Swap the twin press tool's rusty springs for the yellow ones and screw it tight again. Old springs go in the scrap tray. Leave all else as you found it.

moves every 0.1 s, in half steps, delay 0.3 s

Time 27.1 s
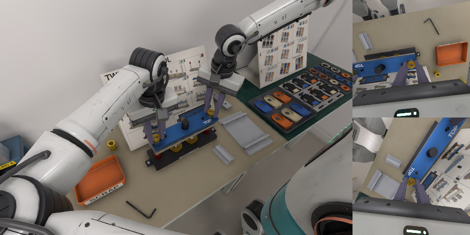C549 R533618353500600501407499538027e600517359 L484618324499600500426500433027e457553254

R502498499500388500500 L500500500500388500500
R502498499500388500500e506518513 L500500500500388500500e500494500
R502498499500388500500 L500500500500388500500
R502498499500388500500 L500500500502388499500
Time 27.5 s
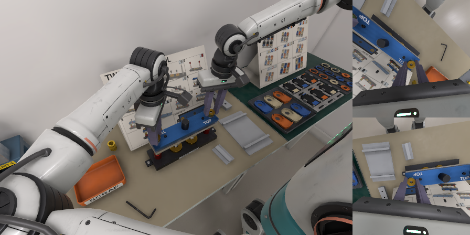C549 R533618353499600500411499455027e602523364 L484618324499600500501500400027e458553254

R502498499500388500500 L500500500500388500500
R502498499500388500500 L500500500500388500500
R502498499500388500500e503516508 L500500500500388500500e501494497
R502498499500388500500 L500500500500390500500
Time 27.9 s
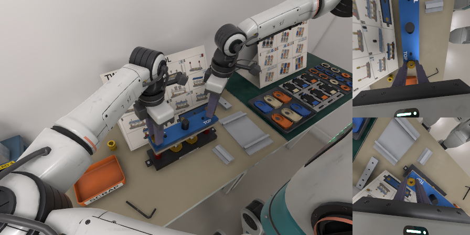C549 R532618353500600500474500403027e603527366 L484618324500600499576500435027e458552254

R502498499500388500500 L500500500500390500500
R502498499500388500500 L500500500500388500500
R502498499500388500500 L500500500501388502500
R502498499500388500500 L500500500501388502500
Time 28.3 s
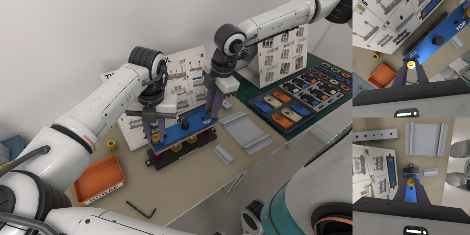C549 R532618353500600499555499416027e604532368 L484618324500600499599500513027e458552254

R502498499500388500500 L500500500500388500500e500496500
R502498499501386502500 L500500500500388500500
R502498499501386502500 L500500500500388500500
R502498499500388500500 L500500500500388500500
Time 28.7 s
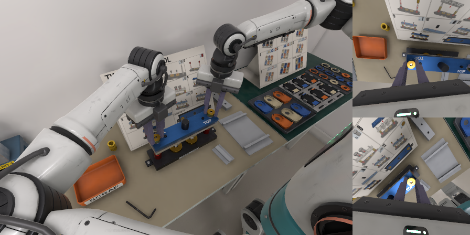C549 R533618353501600500599499485027e604536370 L484618324501600500556500583027e457552254

R502498499500388500500 L500500500500388500500e501494502
R502498499500388500500 L500500500500388500500
R502498499500396500512 L500500500500396500512
R502500499500434500500 L500500500500436500500
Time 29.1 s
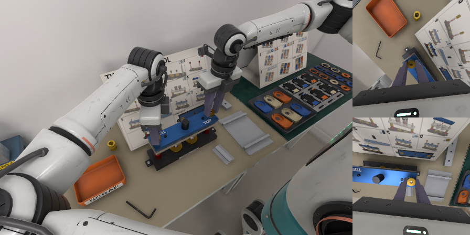C549 R533618353500600500576500565027e605539371 L484618324501600500475500597027e457551253

L500500500500478500500
hold
hold
hold
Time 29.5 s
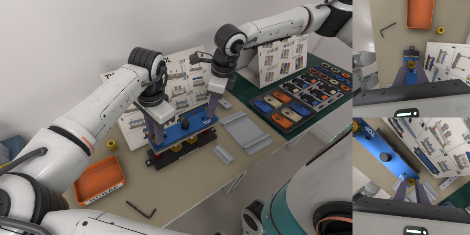C549 R533618352500600500536500593036e605541371 L484618324500600500431500573039e457551253

R500500500500508500500e498492497 L500500500500508500500
R500498500500546500500e497488495 L500500500500546500500e501496502
R500498500500588500500 L500498500500588500500
R500500500500608500500 L500498500500608500500
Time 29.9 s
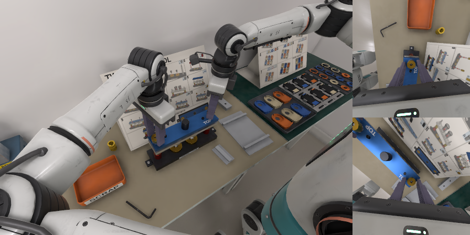C549 R533618352500600500538500593039e605540371 L484618324500600500433500574039e457552253

R500500500500612500500 L500502500500612500500
R500500500500612500500e497484495 L500502500500612500500
R500500500498612501500 L500500500501612502500
R500500500498610501500 L500498500501612502500
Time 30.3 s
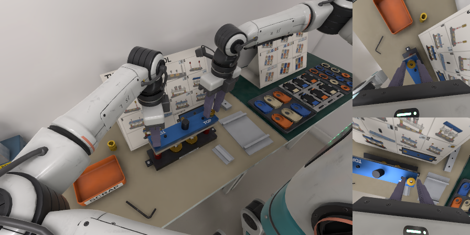C549 R533617352500600501591500542039e605538370 L484618324501600500501500600039e457552254

R500500500499610498500e498482494 L500500500500612500500e500496500
R500500500500612500500 L500500500500612500500
R500500500500612500500 L500500500500612500500
R500500500500612500500 L500500500500610500500
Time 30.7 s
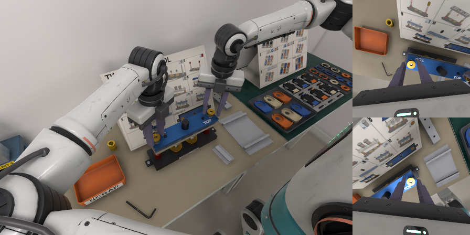C549 R533618352501600500592499461039e604535369 L484618324500600500576500565039e458552254

R498500501500612500500 L500500500500610500500
R500500500500610500500e498476489 L500500500500612500500
R500500500500610500500 L500500500500612500500e500498500
R500498500500612500500 L500500500500612500500
